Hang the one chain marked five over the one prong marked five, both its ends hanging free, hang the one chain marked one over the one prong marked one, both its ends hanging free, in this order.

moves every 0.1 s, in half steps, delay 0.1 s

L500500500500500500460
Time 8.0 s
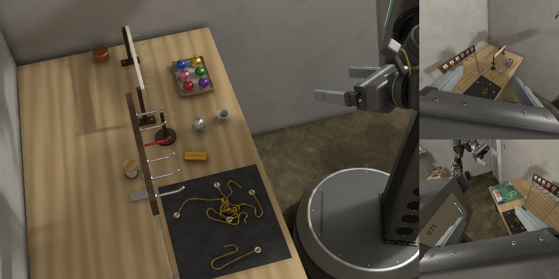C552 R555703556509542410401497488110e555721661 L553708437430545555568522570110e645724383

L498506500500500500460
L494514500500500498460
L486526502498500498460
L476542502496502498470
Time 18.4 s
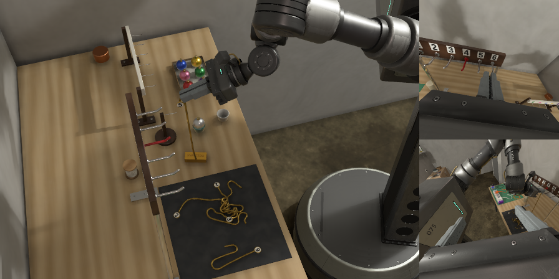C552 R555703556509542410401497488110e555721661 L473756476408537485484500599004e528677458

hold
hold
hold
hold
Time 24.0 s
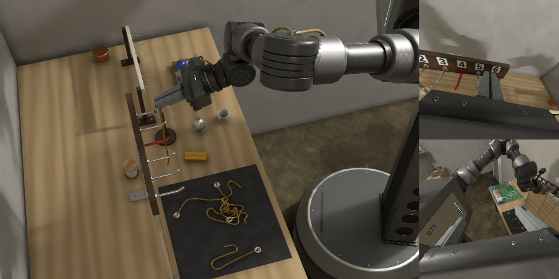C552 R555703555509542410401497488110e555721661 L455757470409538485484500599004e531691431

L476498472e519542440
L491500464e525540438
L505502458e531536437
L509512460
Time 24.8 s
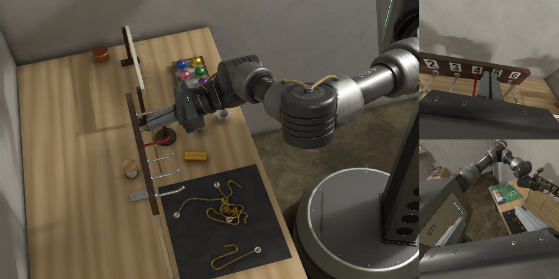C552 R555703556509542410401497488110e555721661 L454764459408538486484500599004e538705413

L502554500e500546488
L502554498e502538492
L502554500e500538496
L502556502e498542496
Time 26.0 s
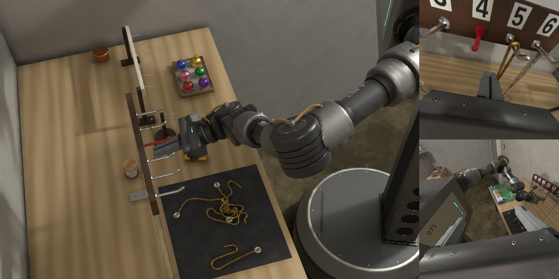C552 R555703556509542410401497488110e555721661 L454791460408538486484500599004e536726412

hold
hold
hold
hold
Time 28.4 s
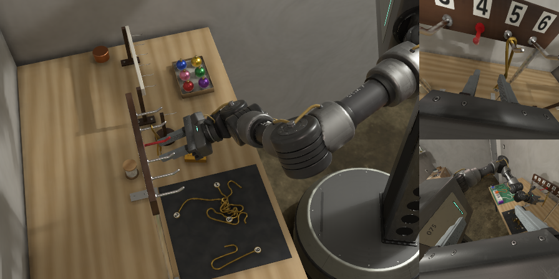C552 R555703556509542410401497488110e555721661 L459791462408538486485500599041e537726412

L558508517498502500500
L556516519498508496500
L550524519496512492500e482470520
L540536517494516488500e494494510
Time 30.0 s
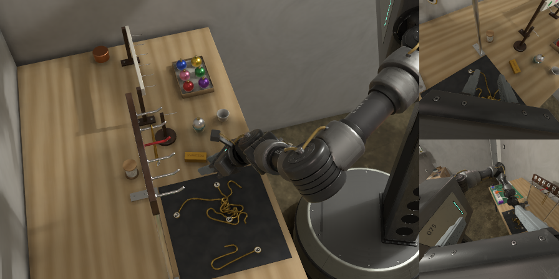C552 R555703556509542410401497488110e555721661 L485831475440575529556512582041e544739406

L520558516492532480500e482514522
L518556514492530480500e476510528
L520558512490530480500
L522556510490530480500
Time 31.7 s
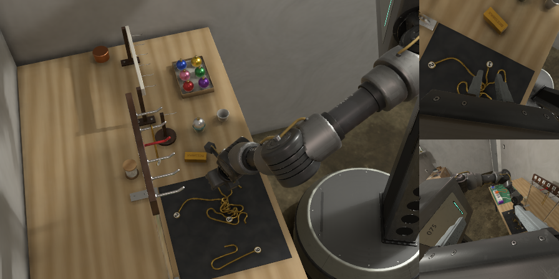C552 R555703556509542410401497488110e555721661 L493859481481591536589500546021e533749423

L496540508500502500500
L496538506500502500500
L498534504
L500528502
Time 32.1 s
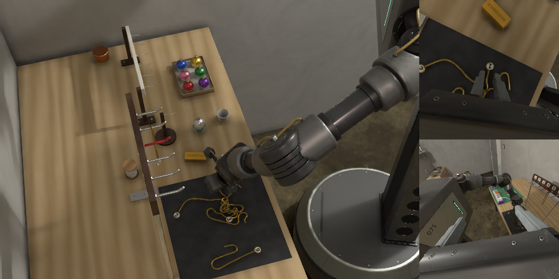C552 R555703556509542410401497488110e555721661 L493867483482591536589500545021e533755427

L500522500
L500516500
L500510500
L500506500
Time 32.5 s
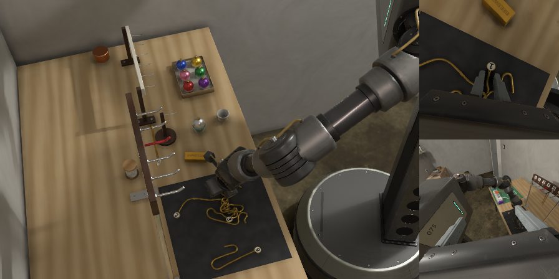C552 R555703556509542410401497488110e555721661 L493870483482591536589500545021e533758429

hold
hold
hold
L500504500500500500480
L500502500
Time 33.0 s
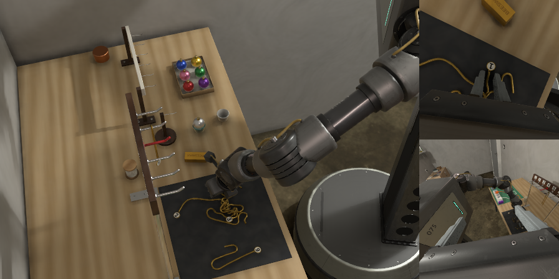C552 R555703556509542410401497488110e555721661 L493870483482591536589500545020e533758429

hold
hold
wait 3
L500498500
L500492500
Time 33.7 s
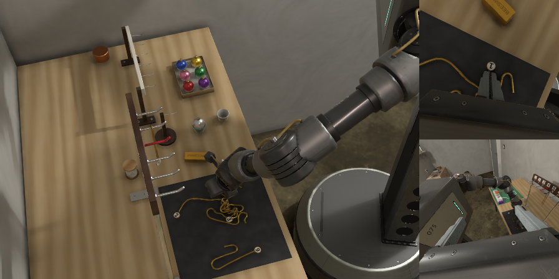C552 R555703556509542410401497488110e555721661 L493870483482591536589500545004e533758429

L498480500500496500500
L500466498500492502500
L502452494502488504500
L502442492504482504500
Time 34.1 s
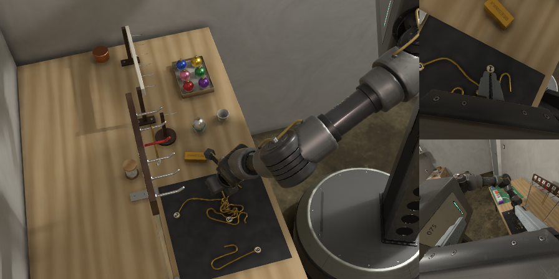C552 R555703556509542410401497488110e555721661 L493864482478591536587501550004e534754424

L504434490504476504500
L502426488504470506500
L504424486504468508500e521458454
L504422486506468508500
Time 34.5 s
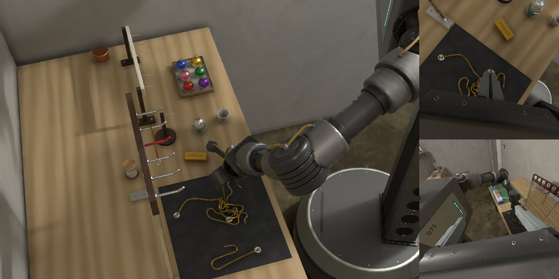C552 R555703556509542410401497488110e555721661 L493848479467589533574503567004e538745414

L504422486506466508500
L504424486504466508500
L504422484504466508500
L504422484504466508500
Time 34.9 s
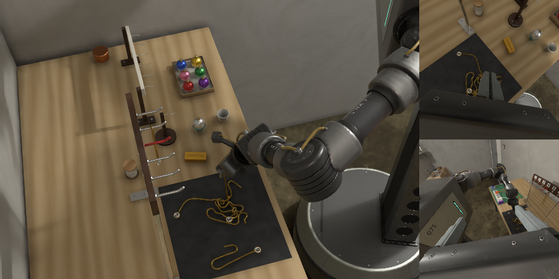C552 R555703556509542410401497488110e555721661 L494831476454585526555504584004e544738406

L504424484504466506500
L502422484504466508500e502460490
L504422484504466508500e494454500
L506422484504464506500
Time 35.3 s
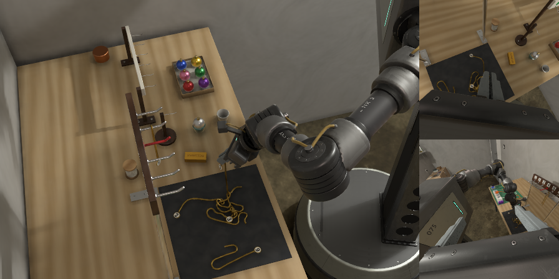C552 R555703556509542410401497488110e555721661 L495814473444581516532503595004e545730403

L506426484504466506500
L504428484504468506500
L504440486502472506500
L502452488500476504500
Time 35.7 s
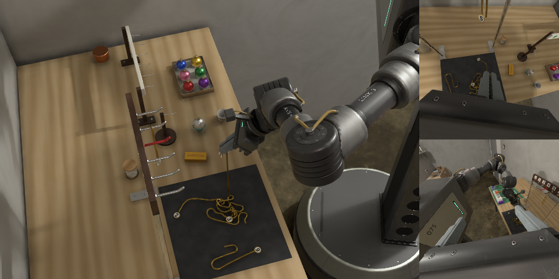C552 R555703556509542410401497488110e555721661 L496799469437578506509500600004e541720407

L500466492500484502500
L500480494500490502500
L500490496
hold
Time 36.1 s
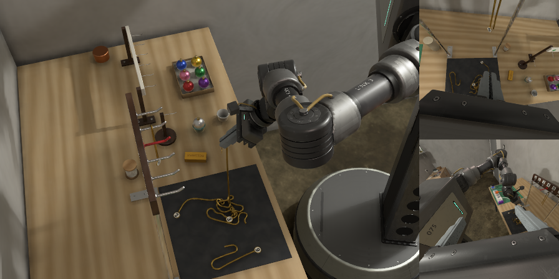C552 R555703556509542410401497488110e555721661 L496794468435576501501500600004e538715411

hold
hold
hold
hold
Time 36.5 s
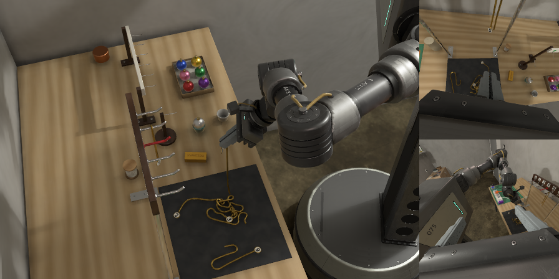C552 R555703556509542410401497488110e555721661 L496794468436576500501500600004e538715411

hold
L502502502
hold
hold
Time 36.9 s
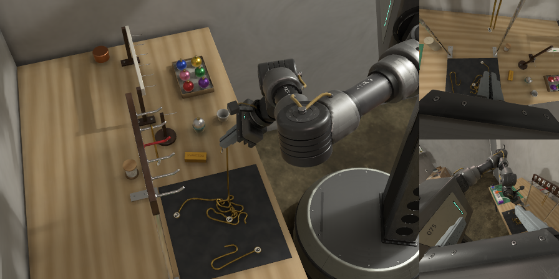C552 R555703556509542410401497488110e555721661 L497794468436576501501500600004e537715412

hold
hold
hold
hold
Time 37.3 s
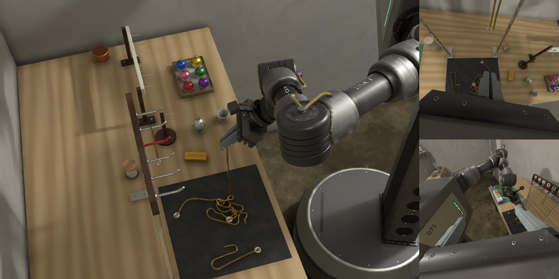C552 R555703556509542410401497488110e555721661 L497794468436576501501500600004e537715412

hold
hold
hold
hold
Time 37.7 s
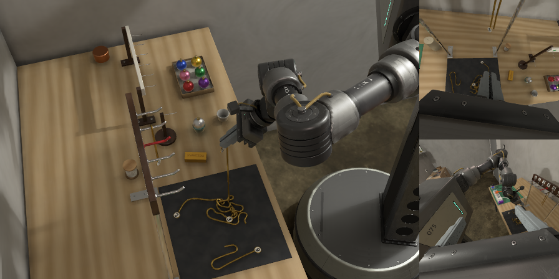C552 R555703556509542410401497488110e555721661 L497794468436576501501500600004e537715412

hold
hold
hold
hold
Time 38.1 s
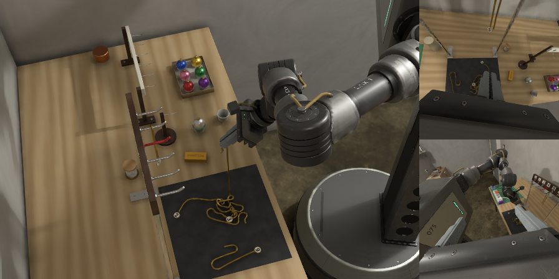C552 R555703556509542410401497488110e555721661 L497794468436576501501500600004e537715412

hold
hold
hold
hold
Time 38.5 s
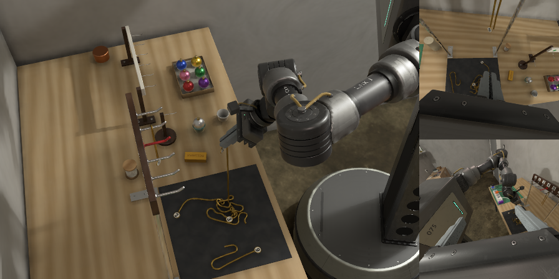C552 R555703556509542410401497488110e555721661 L497794468436576501501500600004e537715412

hold
hold
hold
hold
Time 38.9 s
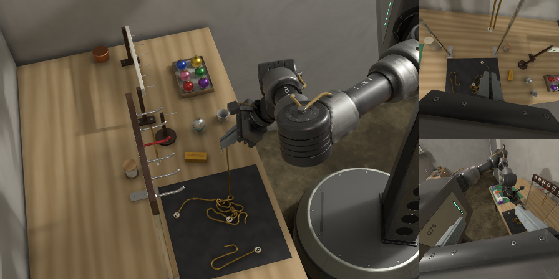C552 R555703556509542410401497488110e555721661 L497794468436576501501500600004e537715412

hold
hold
hold
hold
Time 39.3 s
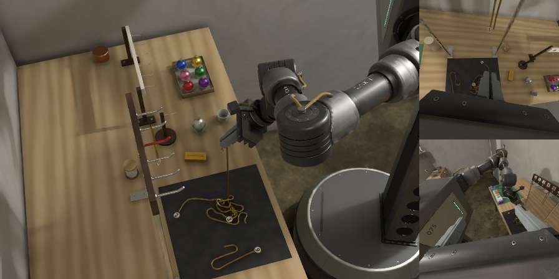C552 R555703556509542410401497488110e555721661 L497794468436576501501500600004e537715412

hold
hold
hold
hold
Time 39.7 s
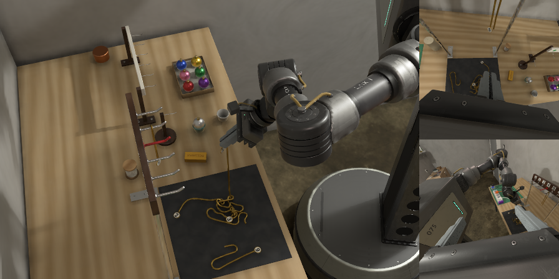C552 R555703556509542410401497488110e555721661 L497794468436576501501500600004e537715412

hold
hold
hold
hold
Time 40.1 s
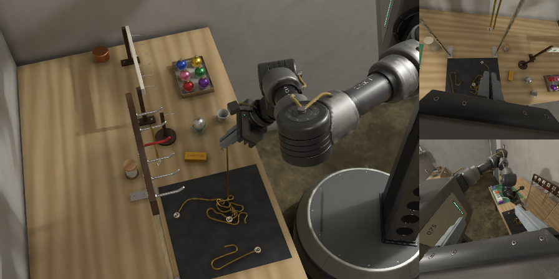C552 R555703556509542410401497488110e555721661 L497794468436576501501500600004e537715412

hold
hold
hold
hold
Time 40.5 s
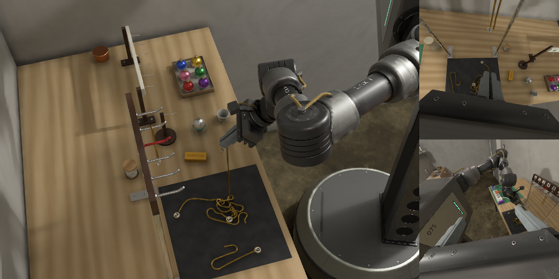C552 R555703556509542410401497488110e555721661 L497794468436576501501500600004e537715412

hold
hold
hold
hold
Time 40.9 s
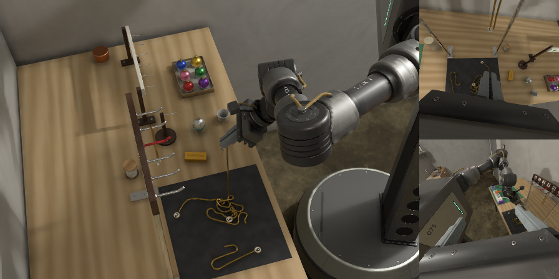C552 R555703556509542410401497488110e555721661 L497794468436576501501500600004e537715412

hold
hold
hold
hold
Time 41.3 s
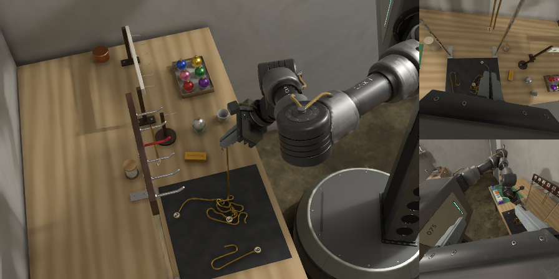C552 R555703556509542410401497488110e555721661 L497794468436576501501500600004e537715412

hold
hold
hold
hold
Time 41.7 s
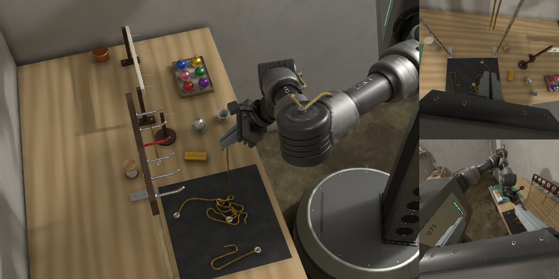C552 R555703556509542410401497488110e555721661 L497794468436576501501500600004e537715412

L498492492500498502500
L494482482498496506500
L489470468498494512500e516482484
L487460454498492518500
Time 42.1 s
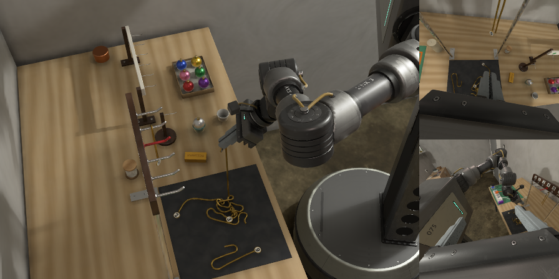C552 R555703556509542410401497488110e555721661 L495791464432573498498501600004e539713410

L483450444498490520500
L481444438496488522500
L481442436496488524500
L481442438496488524500
